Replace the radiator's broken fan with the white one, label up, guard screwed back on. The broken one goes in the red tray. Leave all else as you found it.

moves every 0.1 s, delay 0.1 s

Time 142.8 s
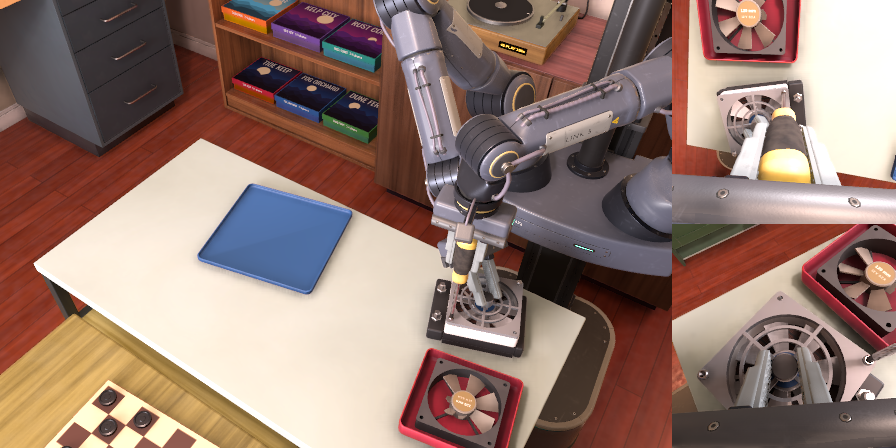C545 R568723419531577444413500451024e531622503 L550688411500600500416500555030e623621439

L503501498500558501500
L501501498500559500500
L501501498500558500500
L502501500499557501500
L502501500499557501500
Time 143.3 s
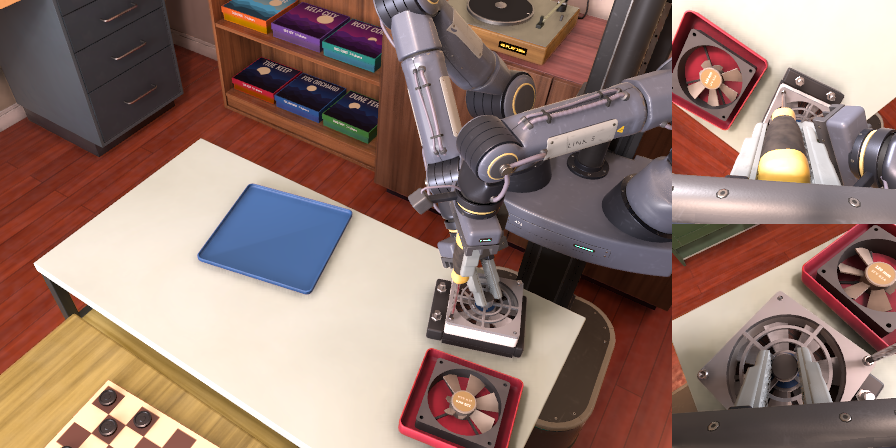C545 R568723419531577444413500451024e531622503 L550688411501600501502499600030e625622433

L500501500499558500500
L500501499500559500500
L502501499500558501500
L501501499500557501500
L501501499500557501500
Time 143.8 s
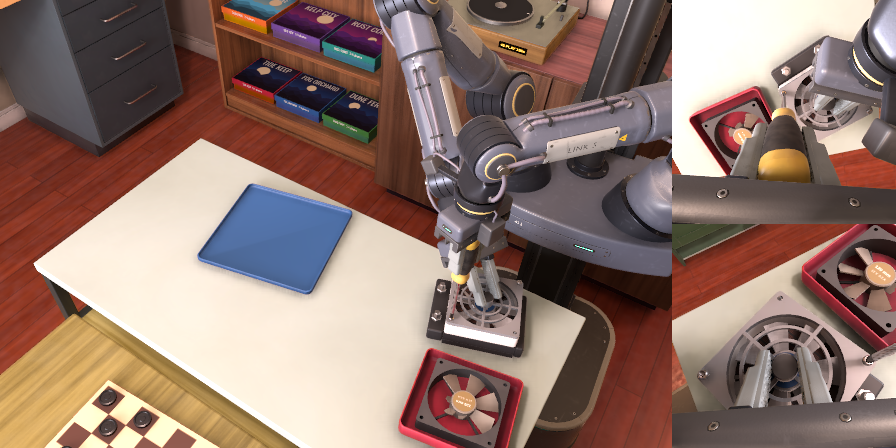C545 R568723419531577444413500451024e531621503 L550688411500600500590500544030e627625427

L500501500500558500500
L501501500500554501500
L500501501499535500500
L500501500500515500500
hold
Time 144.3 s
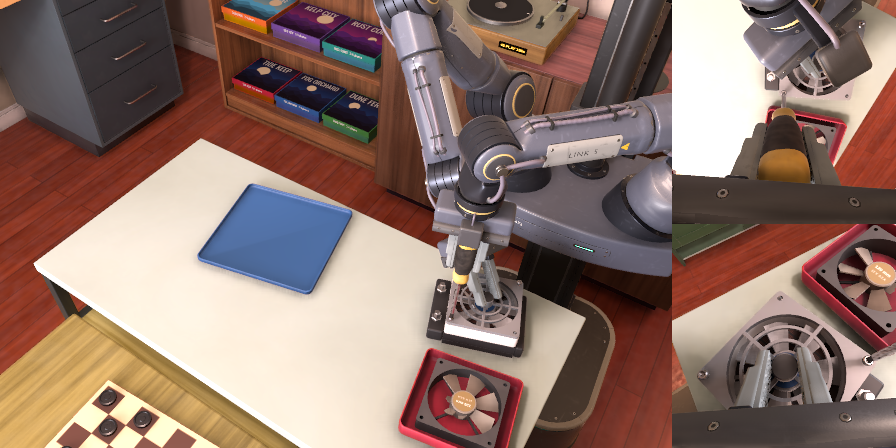C545 R568723419531577444413500451024e531621503 L550688411501600500594499465030e627627424

L502501500500501501500
hold
hold
L501497500
L501495500500497500500
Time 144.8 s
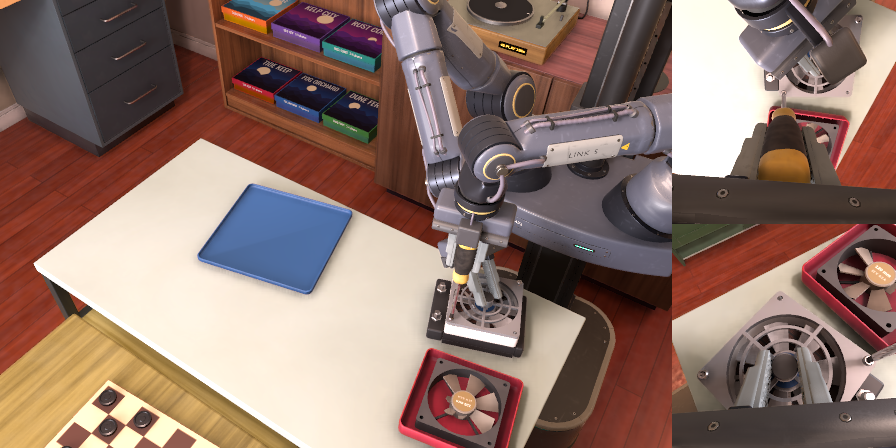C545 R568723419531577444413500451024e531621503 L550688411500600500593500464030e627627424

L501494500500478500500
L502497500500457500500
L502498500500446500500
L502499501500445500500
L502499502499444500500
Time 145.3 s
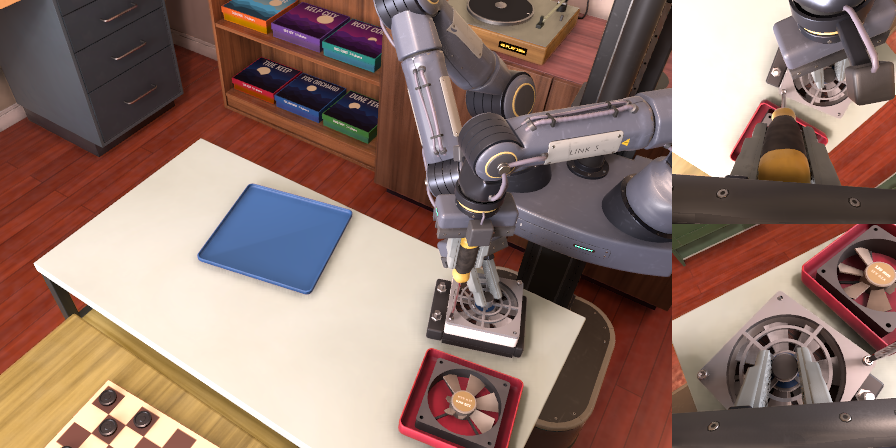C545 R568723419531577444413500452024e531621503 L550687410500600500599500513030e627625426

L503499501500444500500
L502498501500444500500
L502499501500443500500
L501499502500443500500
L501499502500444500500
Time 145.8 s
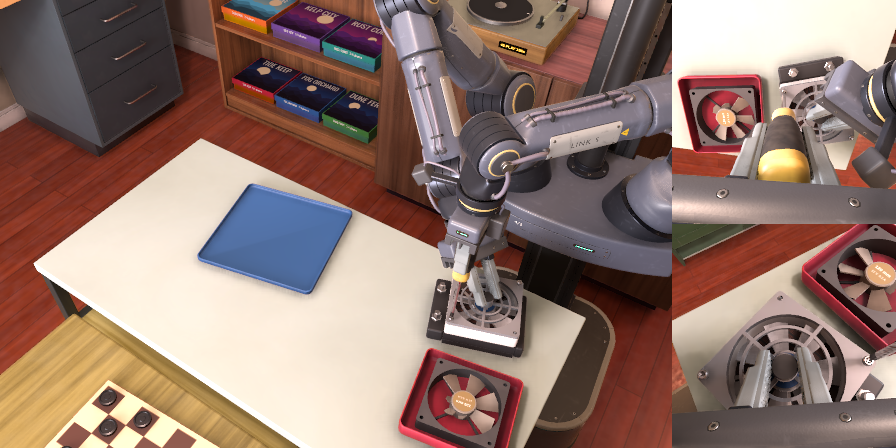C545 R568723419531577444413500451024e531621503 L550687411500600500542500591030e626622431

L501499501500443500500
L501499501500444500500
L501499500500443500500
L501499501500444500500
L501500501500444500500
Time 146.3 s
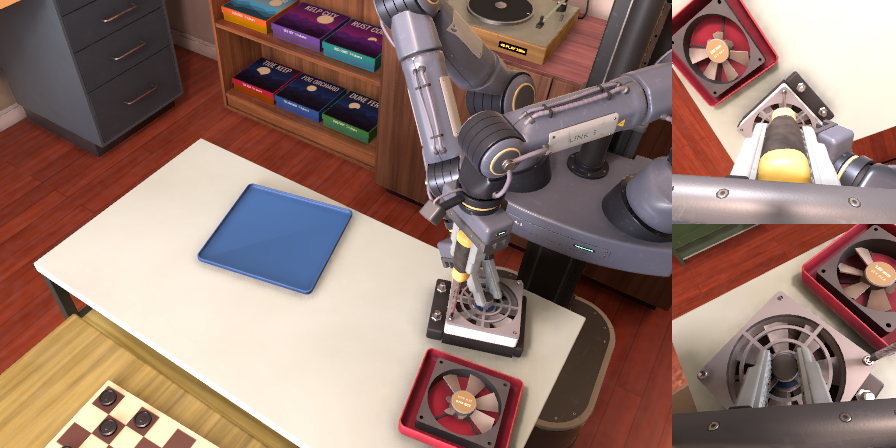C545 R568723419531577444413500451024e531621503 L550687411500600500446500584030e624621437

L501499501500444500500
L500499501500443500500
L500499500500443500500
L500499500500444500500
L501499500500443500500
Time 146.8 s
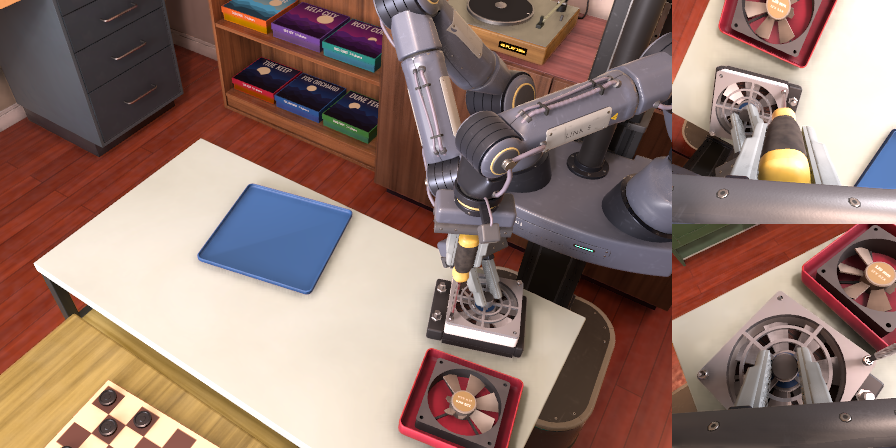C545 R568723419531577444413500452024e531621503 L550687411500600500400500501030e621621442

L501499500500443500500
L501499499500443500500
L501499499500444500500
L501499501499448500500
L501502502499465500500
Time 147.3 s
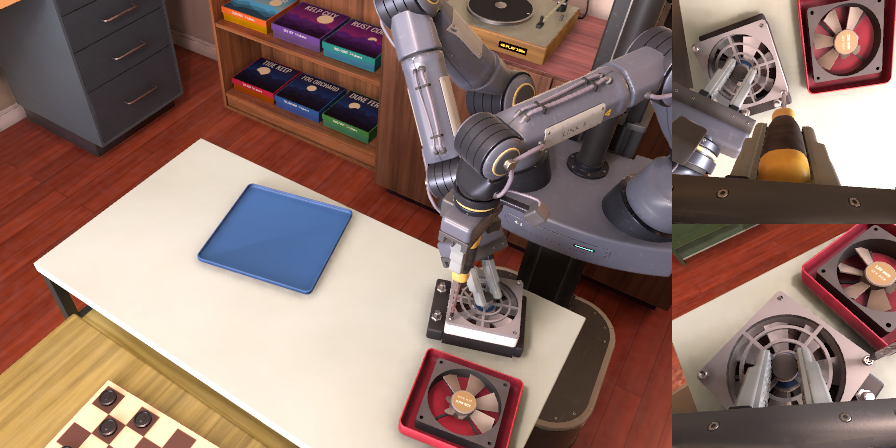C545 R568723419531577444413500451024e531621503 L549687411500600500446501416030e618621447

L501505501500490500500
L502505500500520500500
L503502500500543501500
L503501500500554501500
L502501500500556500500
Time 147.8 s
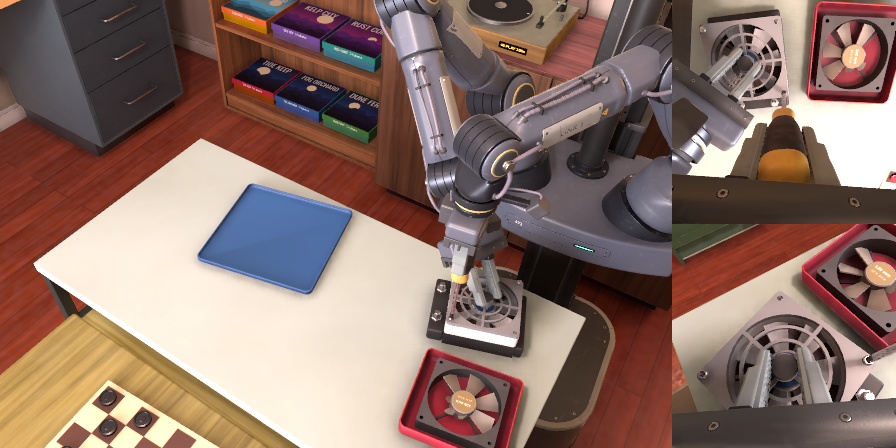C545 R568723419531577444413500451024e531621503 L550688411500600500439500421030e619621447

L502501500500557500500
L502501500500557500500
L502501500500558500500
L502501499500559500500
L503501499500558501500
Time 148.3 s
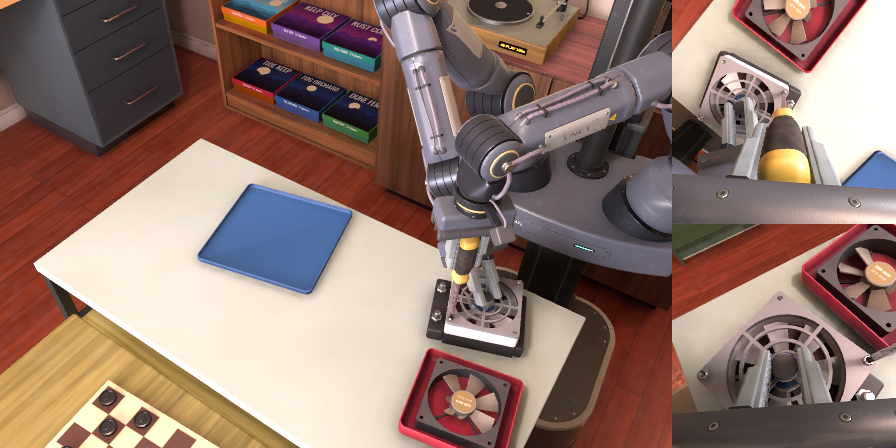C545 R568723419531577444413500451024e531622503 L550688411500600500400500498030e621621442

L503501499500557501500
L503501500499558501500
L501501500499558500500
L501501500499557500500
L501501498500557500500
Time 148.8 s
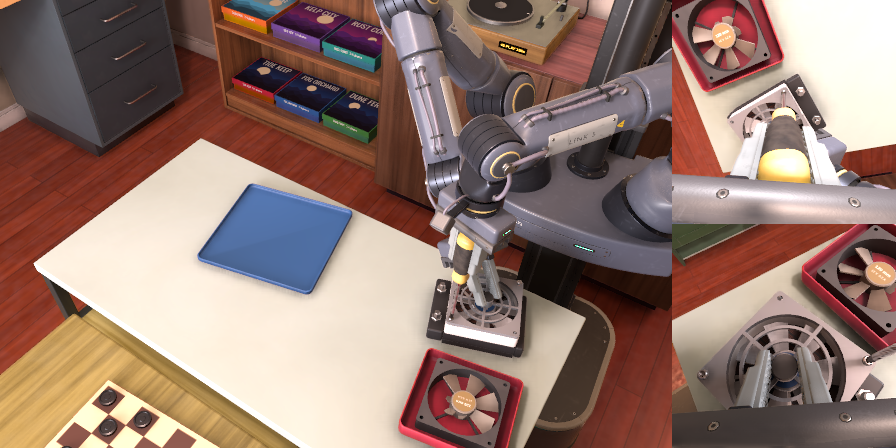C545 R568723419531577444413500451024e531621503 L550688411500600500445500584030e624621436

L502501499500558501500
L502501499500557501500
L502501500499558501500
L500501499500558500500
L500501499500557500500
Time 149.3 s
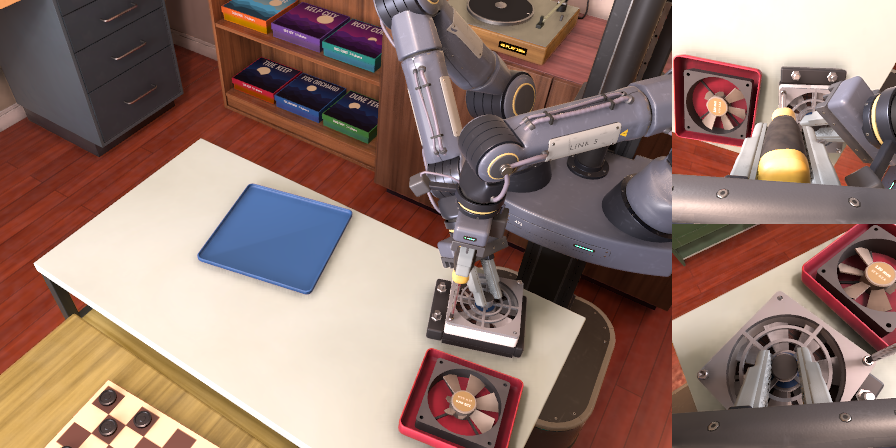C545 R568723419531577444413500451024e531621503 L550688411500600500541500591030e626623430

L500501499500557500500
L501501500500557501500
L501501500500558501500
L501501500500558501500
L501501500500555501500
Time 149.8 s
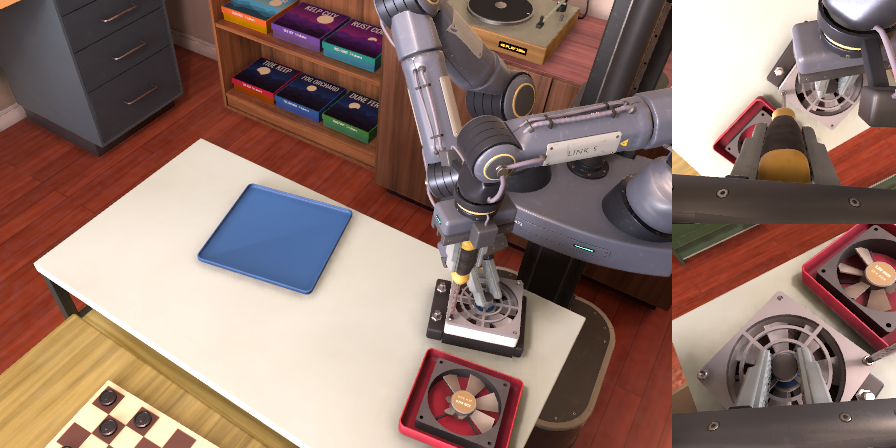C545 R568723419531577444413500451024e531621503 L550688411500600500600500504030e627626425

L502501500500534501500
L501500500500515500500
hold
hold
L501497500
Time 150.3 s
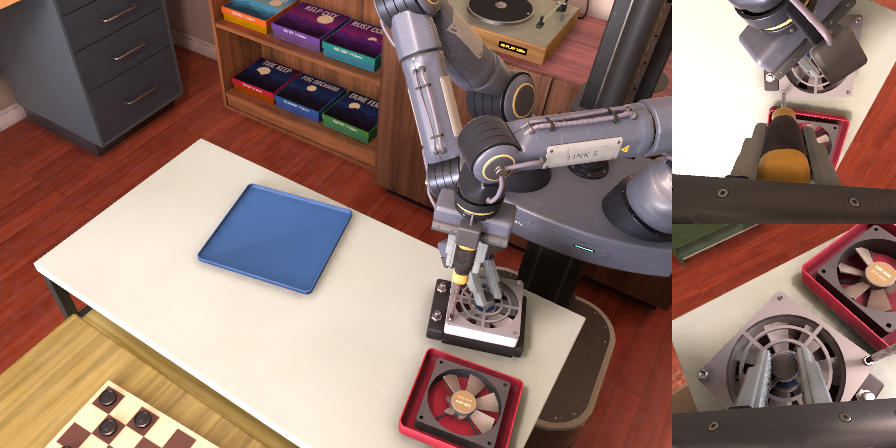C545 R568723419531577444413500451024e531621503 L550688411500600500593500464030e627627423

L502495500500496501500
L501494500500478500500
L502496500500458500500
L502499501500447500500
L502499502499444500500
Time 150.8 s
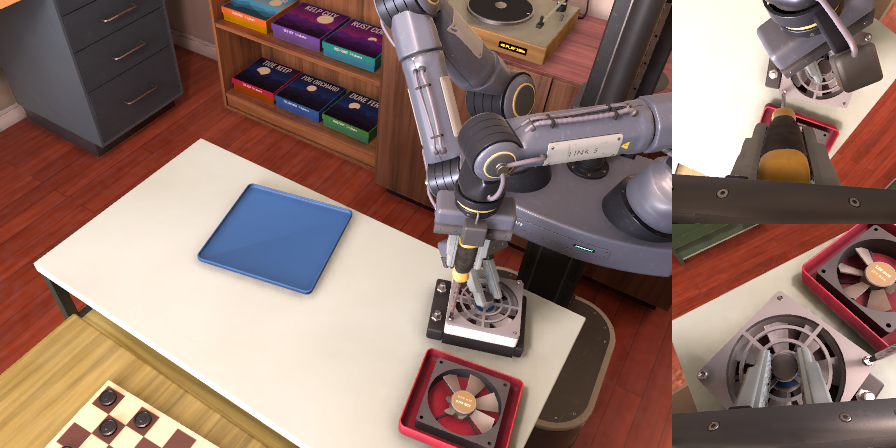C545 R568723419531577444413500451024e531621503 L550687410500600500600500493030e627626425

L502499501500444500500
L502499501500443500500
L502499501500443500500
L502499501500445500500
L502499501500444500500
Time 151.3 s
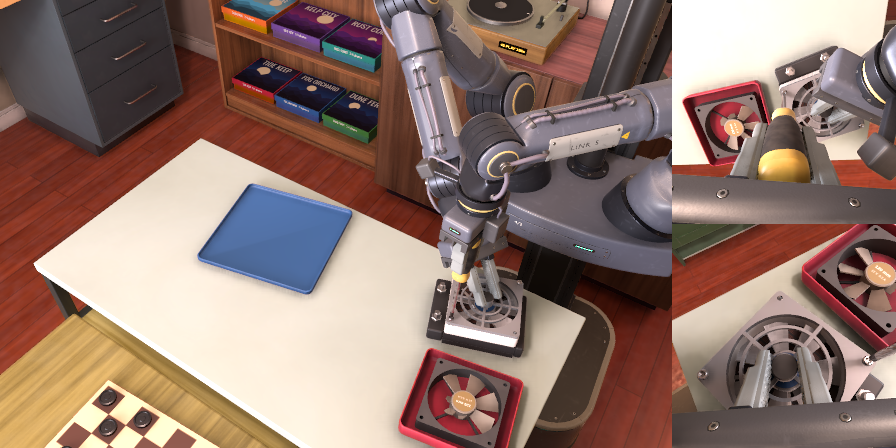C545 R568723419531577444413500451024e531621503 L550687411500600500551500586030e626623431

L502499501500443500500
L501499502500444500500
L501499501500445500500
L500499501500445500500
L500499501500443500500
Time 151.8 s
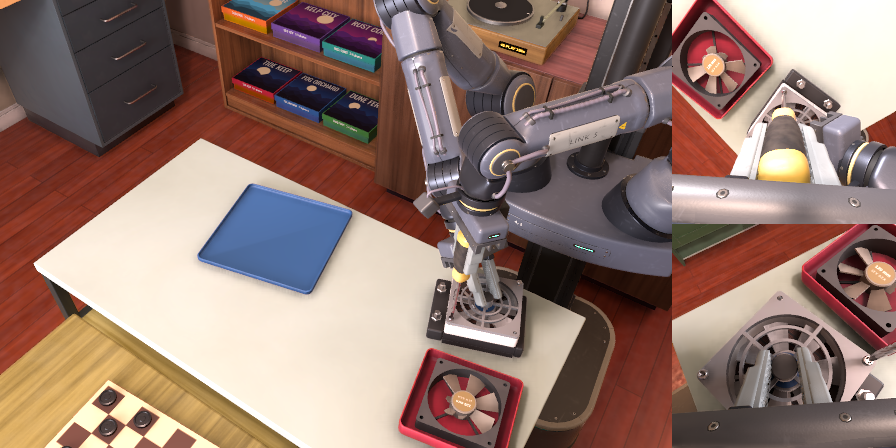C545 R568723419531577444413500451024e531621503 L550687411500600500464500593030e625621435

L501499501500443500500
L501499501500444500500
L501499500500444500500
L500499500500443500500
L501499500500444500500
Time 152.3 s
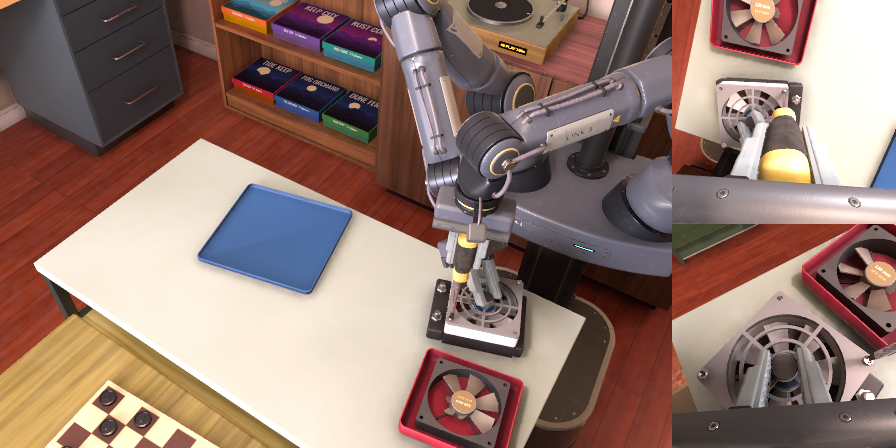C545 R568723419531577444413500451024e531621503 L550687411500600500402500520030e622621441

L501499500500443500500
L501499499500443500500
L501499499500443500500
L501499501499444500500
L501499501499447500500
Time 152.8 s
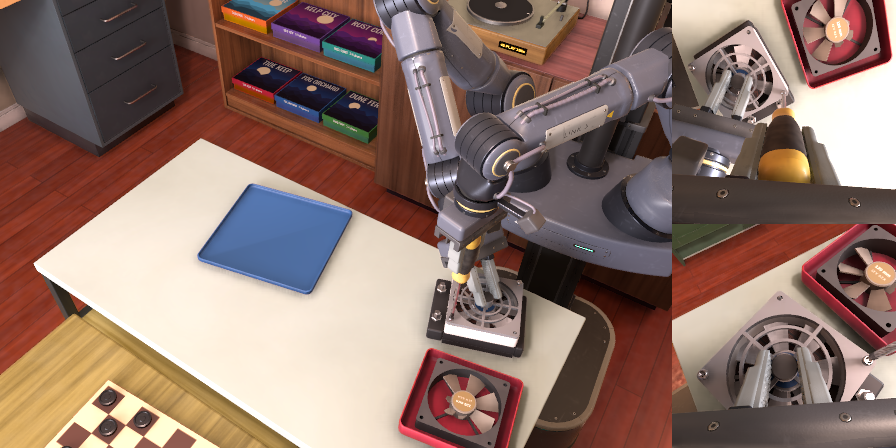C545 R568723419531577444413500451024e531621503 L550687411500600500438500421030e619621447

L502502500500466500500
L502505500500490500500
L501505501500520500500
L501501500500543500500
L502501500500554500500
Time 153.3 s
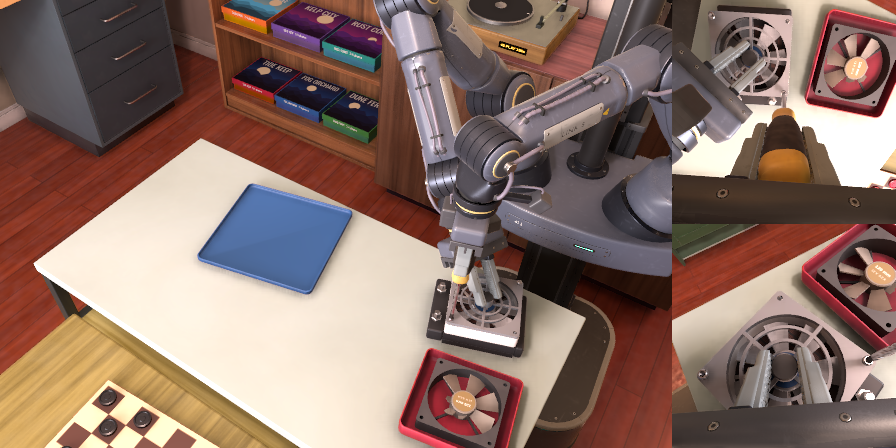C545 R568723419531577444413500451024e531621503 L550688411500600500463500407030e618621448

L503501500500557501500
L503501500500558501500
L502501500500558500500
L502501499500558500500
L502501499500557500500
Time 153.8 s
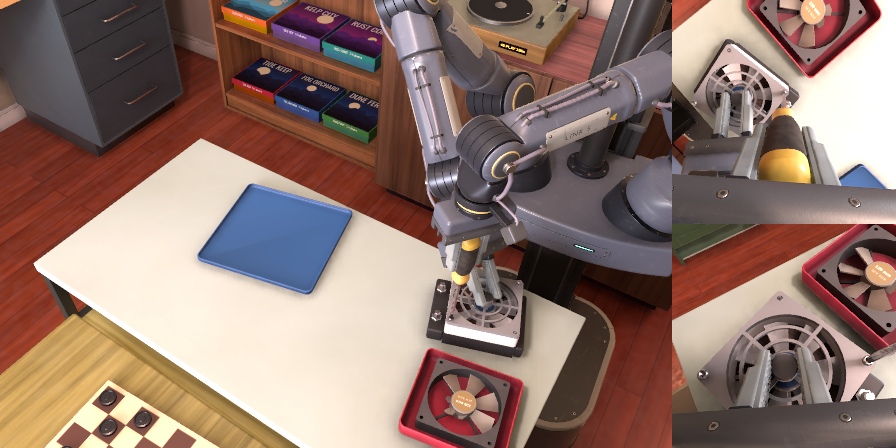C545 R568723419531577444413500451024e531622503 L550688411500600500402500479030e621621442

L502501499500557500500
L502501500499557500500
L503501500499557501500
L503501500499558501500
L501501499500557500500
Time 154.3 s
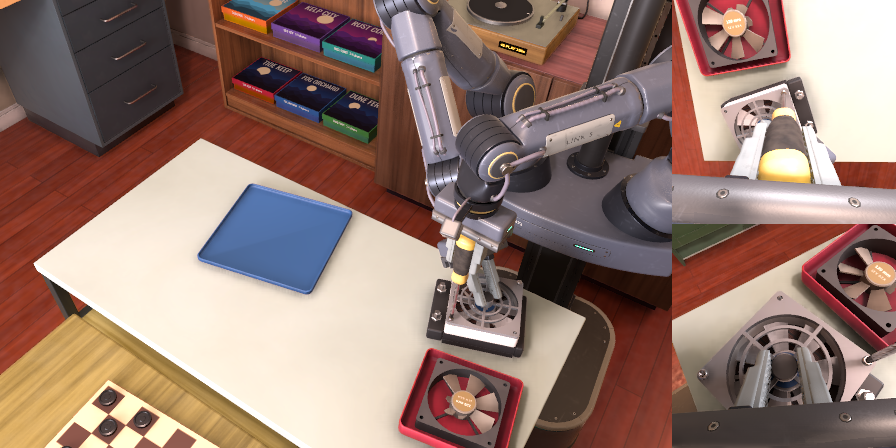C545 R568723419531577444413500451024e531621503 L550688411500600500429500571030e624621437

L501501498500558500500
L501501499500557500500
L502501500499557501500
L502501500499557501500
L502501499500558501500
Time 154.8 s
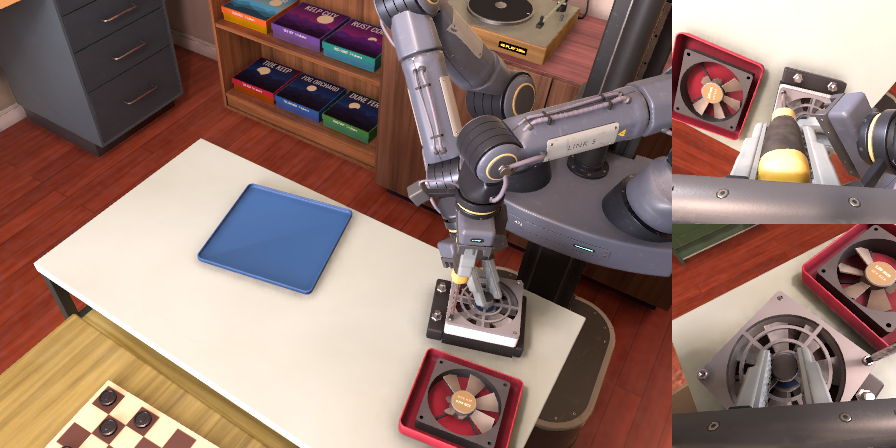C545 R568723419531577444413500451024e531621503 L550688411500600500522500598030e626623431

L500501499500558500500
L500501499500557500500
L500501499500557500500
L501501500500558501500
L501501500500558501500
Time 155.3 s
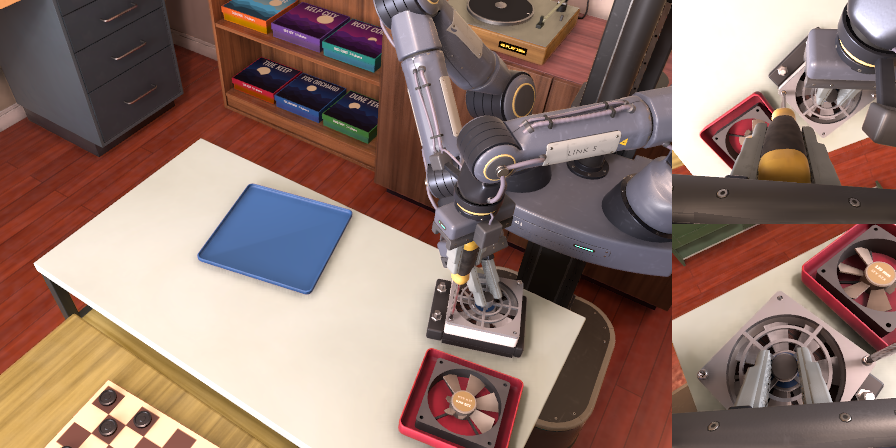C545 R568723419531577444413500451024e531621503 L550688411501600500594499534030e627626426

L501501500500553501500
L500500500500535500500
hold
hold
L502500500500501501500
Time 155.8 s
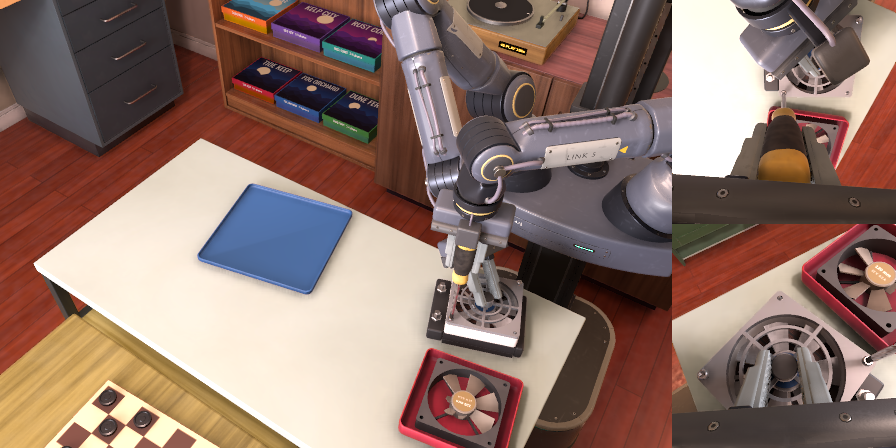C545 R568723419531577444413500451024e531621503 L550688411501600500594499465030e627628423

hold
hold
L501497500
L501495501499496500500
L501494501499478500500
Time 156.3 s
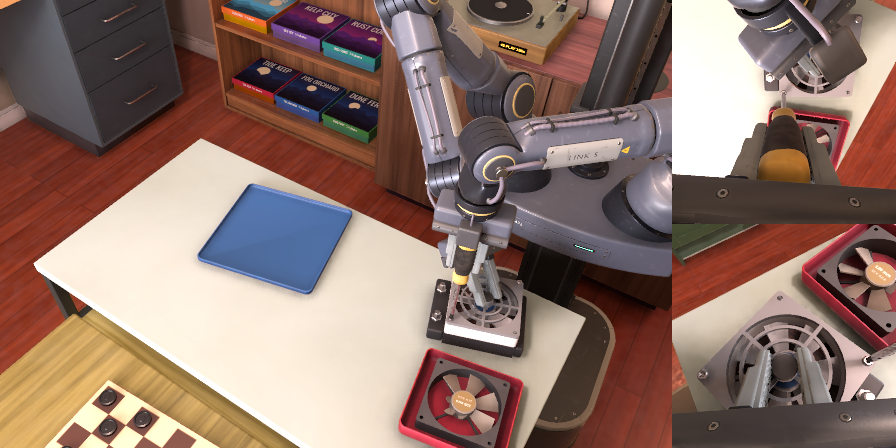C545 R568723419531577444413500451024e531621503 L550688410500600500593500464030e627628423

L502496501500458500500
L502498501500447500500
L502499500500445500500
L502499501500445500500
L502499501500443500500
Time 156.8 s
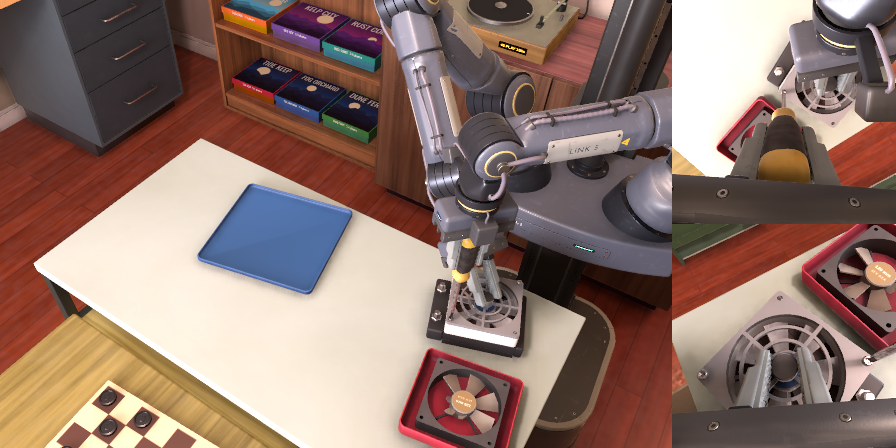C545 R568723419531577444413500451024e531621503 L550687411500600500591500540030e627625427

L502499501500443500500
L501499501500444500500
L501499501500444500500
L502499501500445500500
L502499501500445500500
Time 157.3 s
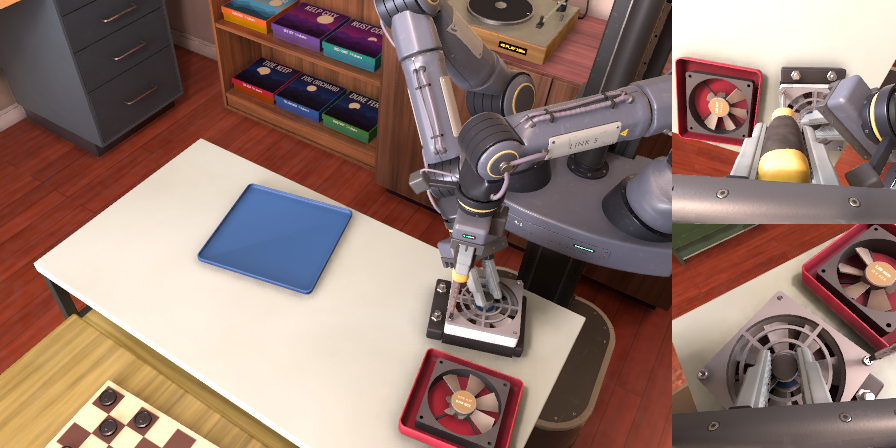C545 R568723419531577444413500451024e531621503 L550687411500600500524500597030e626623431

L501499501500445500500
L500499501500443500500
L501499501500444500500
L501499501500444500500
L501499501500445500500
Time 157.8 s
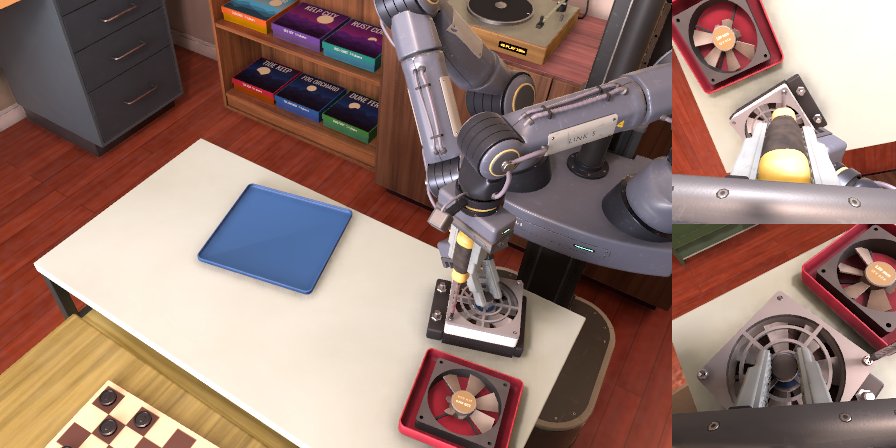C545 R568723419531577444413500451024e531621503 L550687411500600500432500573030e624621437

L501499501500444500500
L501499500500444500500
L501499500500444500500
L500499500500443500500
L500499500500444500500
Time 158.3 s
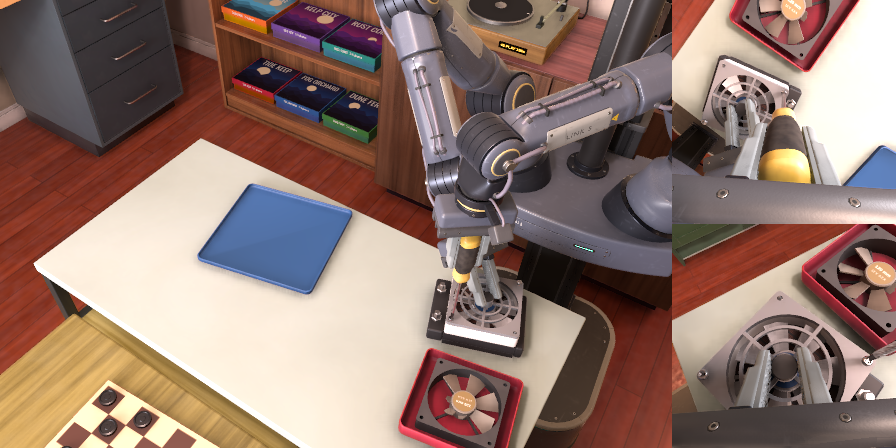C545 R568723419531577444413500451024e531621503 L550687411500600500401500483030e622621442

L501499500500444500500
L502499500500444500500
L501500500500449500500
L501503499500466500500
L501505500
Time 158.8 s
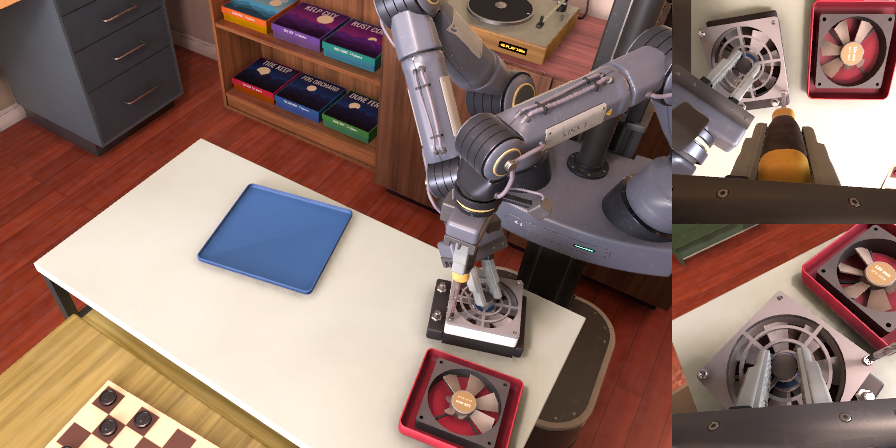C545 R568723419531577444413500451024e531621503 L550687411500600500459500409030e619621447

L502504502499498500500
hold
hold
hold
L502501500500522500500
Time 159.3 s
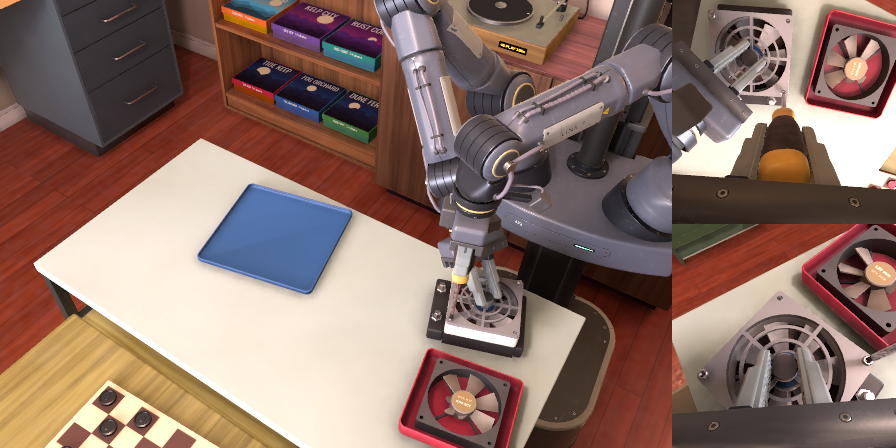C545 R568723419531577444413500451024e531621503 L550688411500600499471500404030e618621449

L502501500500544500500
L502501500500556500500
L502501500500557500500
L502501500500558500500
L502501500500557500500
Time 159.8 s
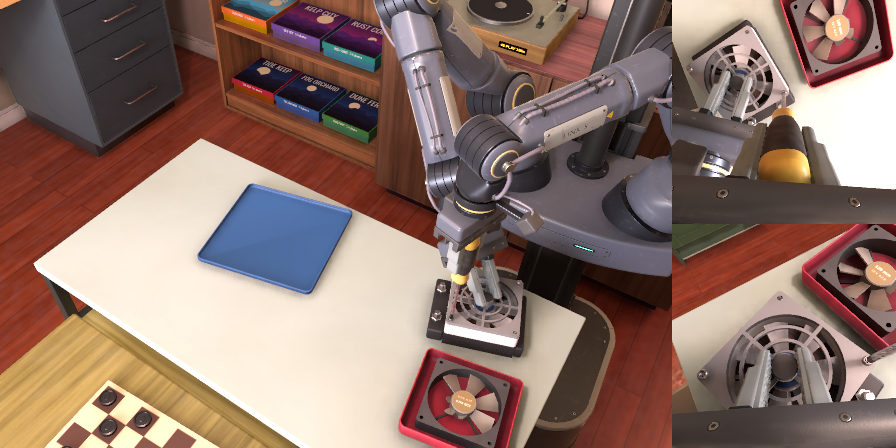C545 R568723419531577444413500451024e531621503 L550688411500600500416500445030e620621445

L502501500500557500500
L502501499500558500500
L502501499500557500500
L503501499500557501500
L503501499500556501500
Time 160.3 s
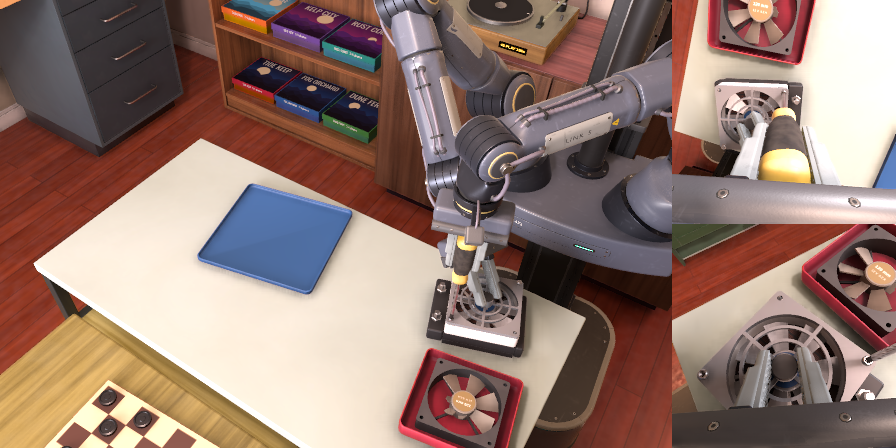C545 R568723419531577444413500451024e531621503 L550688411500600500409500541030e623621438

L502501500499557500500
L501501500499558500500
L501501499500557500500
L502501499500558501500
L502501499500557501500
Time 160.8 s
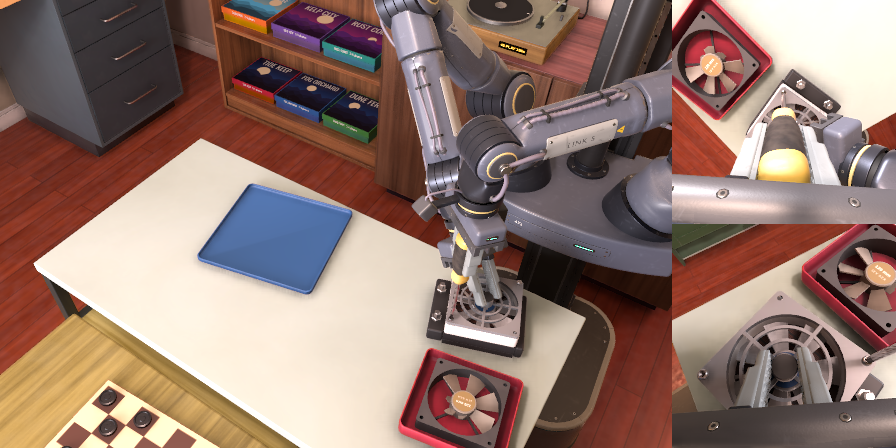C545 R568723419531577444413500451024e531621503 L550689411500600500484500599030e625622433

L502501499500557501500
L500501499500558500500
L500501500499557500500
L501501500499556501500
L501501500500557501500
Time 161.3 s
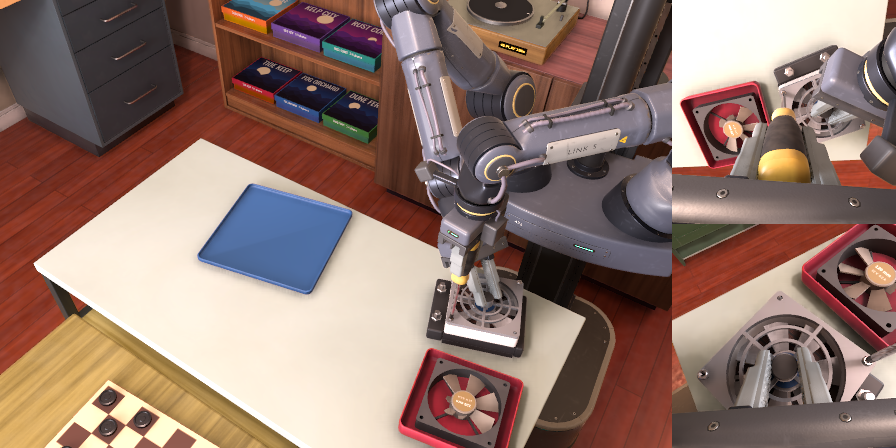C545 R568723419531577444413500451024e531621503 L550689411501600500574499567030e626625428

L502501500500556501500
L500500500500558500500
L500500500500557500500
L500500500500557500500
L502500500500557501500
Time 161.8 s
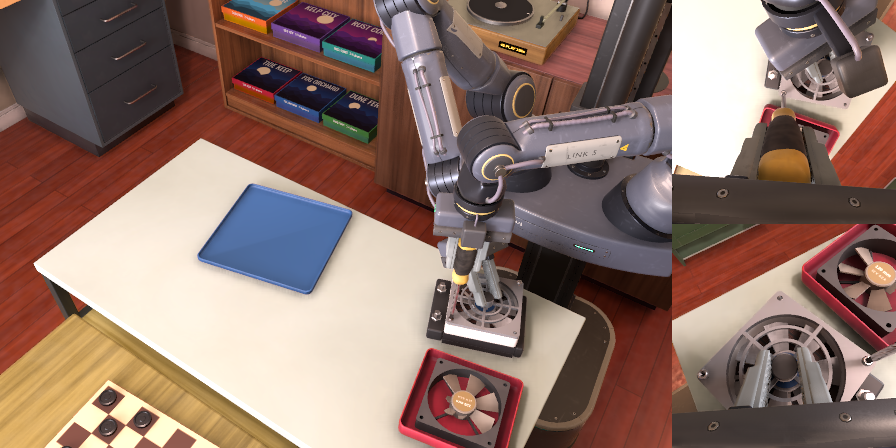C545 R568723419531577444413500451024e531621503 L550689411501600500594499465030e627628422

L502500500500557501500
L501500501500554500500
L501500500500534500500
L501500500500515500500
L501499500500499500500
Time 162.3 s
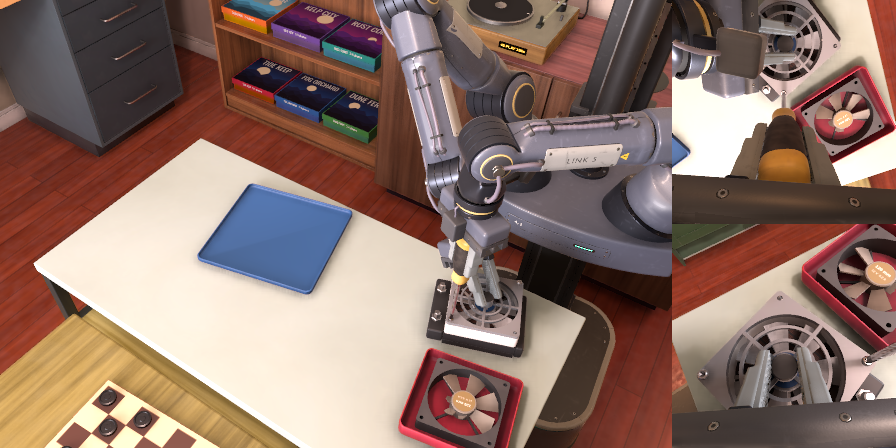C545 R568723419531577444413500451024e531621503 L550689411500600500542500409030e628630419

hold
hold
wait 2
L501497501
L501494501
L502488501
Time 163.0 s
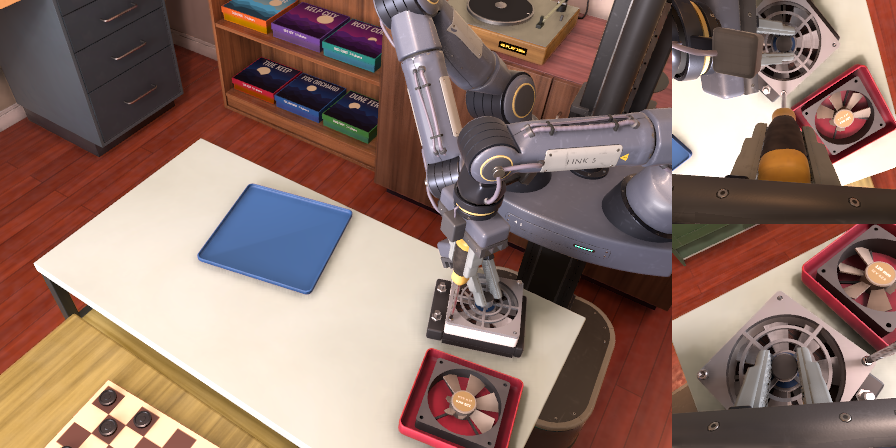C545 R568723419531577444413500451024e531621503 L550688411500600500542500409030e628630420

L501483500500496500500
L501480500500479500500
L502481501500460500500
L504481502499448500500
L506482502499444500500
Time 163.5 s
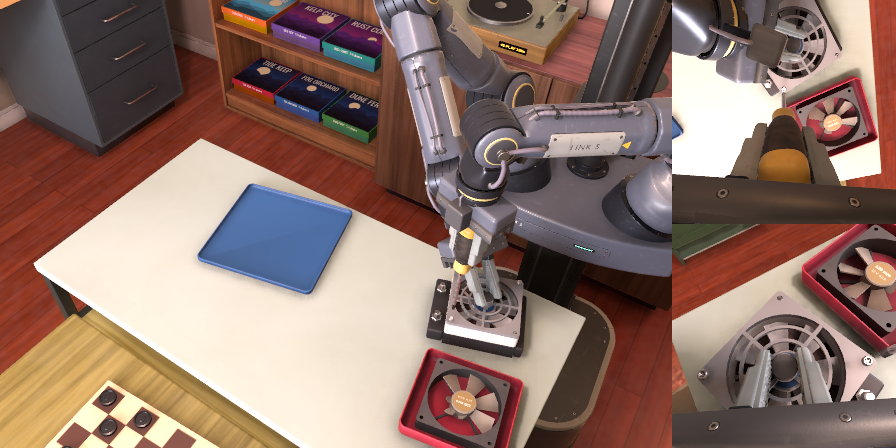C545 R568723419531577444413500451024e531621503 L550680411500600500572500431030e627627424

L508484502500443500500
L512486502500443501500
L515489502500442501500
L516491502500442500500
L517495503500443500500
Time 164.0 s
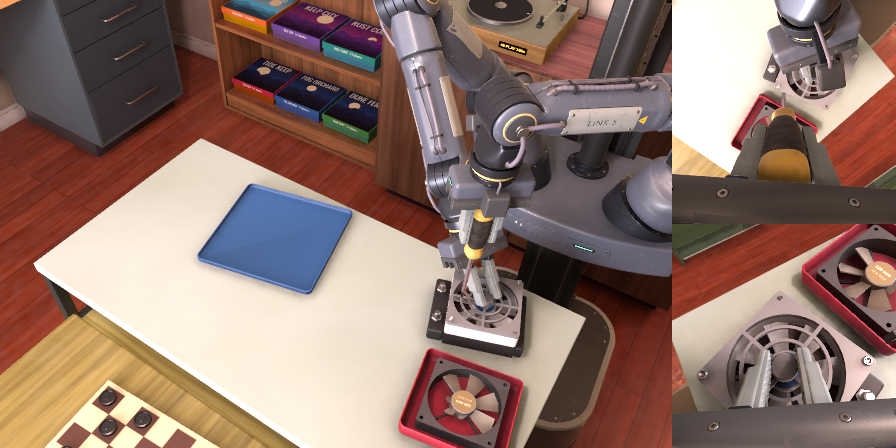C545 R568723419531577444413500451024e531621503 L554673412499600499599501516030e631621427

L519496504500442500500
L522498505500442500500
L522499504501443500500
L521499505501444500500
L521499507500442500500
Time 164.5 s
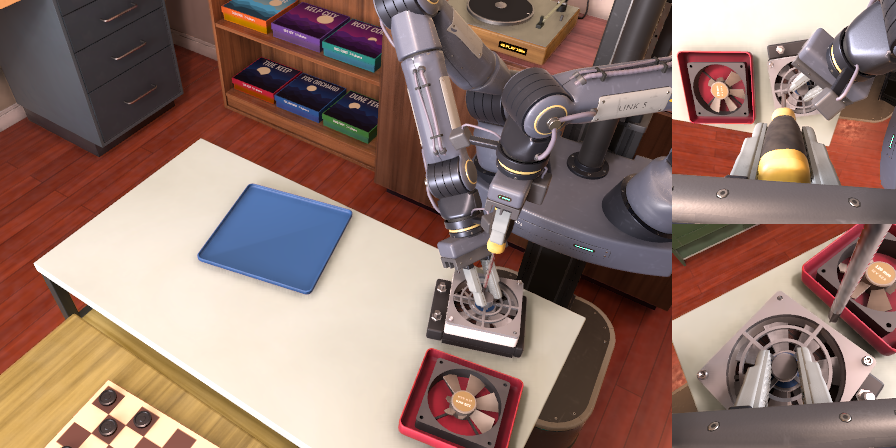C545 R568723419531577444413500451024e531622503 L564672413500600500529500596030e642612434

L519499510500443500500
L519499511500442500500
L517499512500442500500
L516499514500442500500
L515499515500444500500
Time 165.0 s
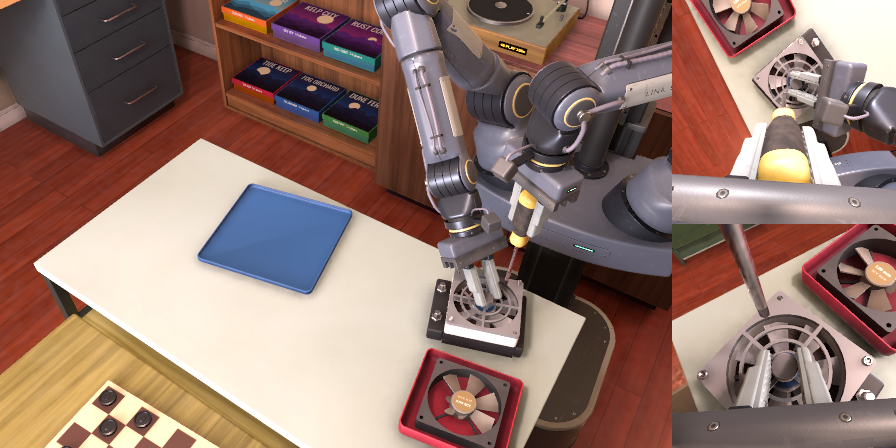C545 R568723419531577444413500451024e531622503 L573672417500600499441500581030e648607440

L515499516500443500500
L513500517500442500500
L512502516500443500500
L512504516500442501500
L511506513500442501500
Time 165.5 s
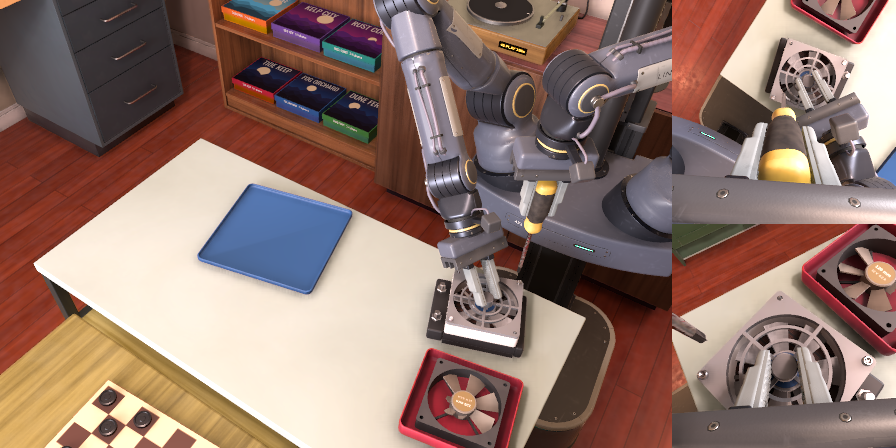C545 R568723419531577444413500451024e531622503 L579673425500600499400500494030e653603449

L508508511500443500500
L507510508501443500500
L505513507500443500500
L505514505500443501500
L503515503500450500500
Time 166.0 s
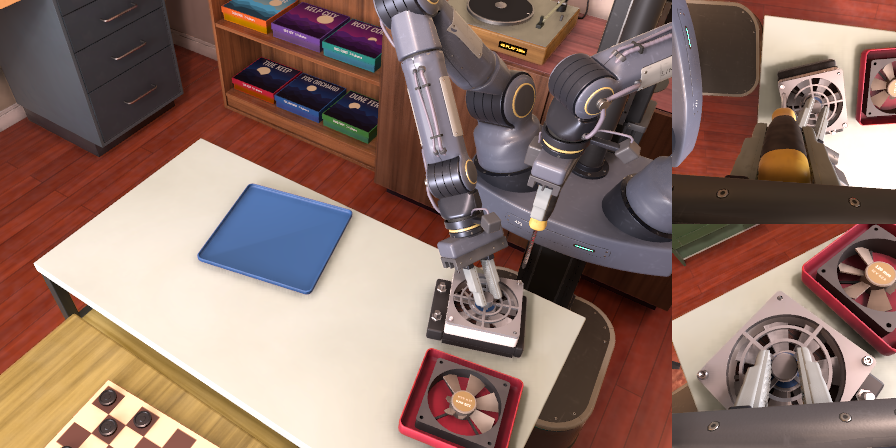C545 R568723419531577444413500451024e531622503 L583678430500600500454500411030e655601456

L502514501500457500500
L501510500500469500500
L502507500500478500500e494501509
L501503500500488500500
hold
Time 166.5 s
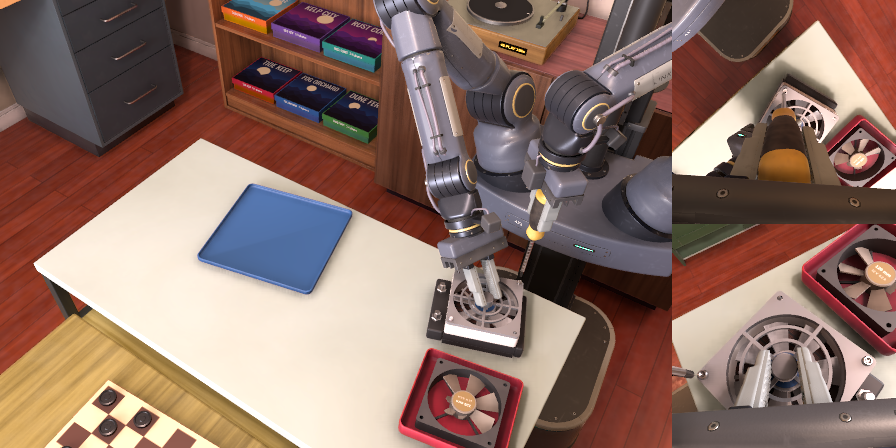C545 R568723419531577444413500451024e531622503 L584684431500600500519500402030e652602461

hold
hold
L501501500
L502503499e497500504
L502505499e496500507
L501504500e495500507
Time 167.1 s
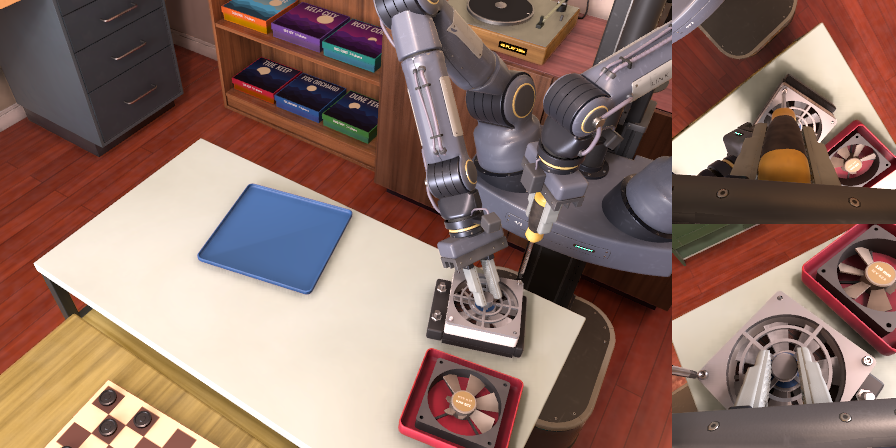C545 R568723419531577444413500451024e531622503 L584685430500600500523500403030e651602462

L501504500e496501506
L501504500e496501506
L501504501e496501506
L501503502499503500500e497500505
L502503501500522501500e501500497
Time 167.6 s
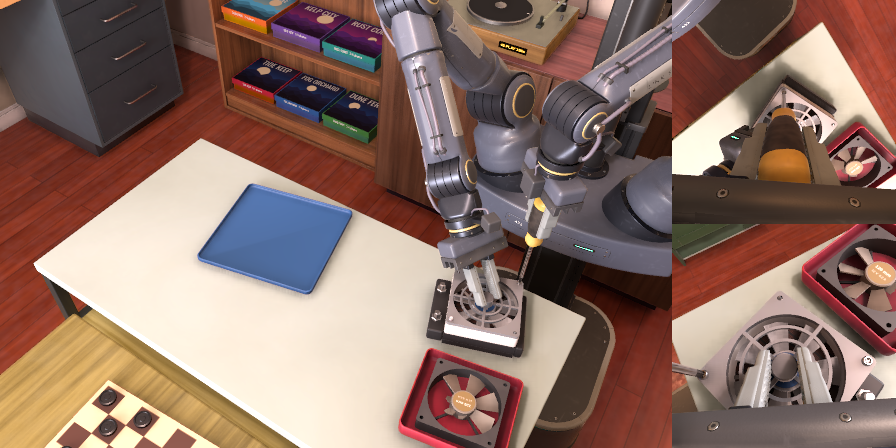C545 R568723419531577444413500451024e531622503 L584688430500600500523500403030e648602466

L502503501500544501500
L501503502500556500500
L501503501500558500500
L502503502500558500500
L502503502500559500500
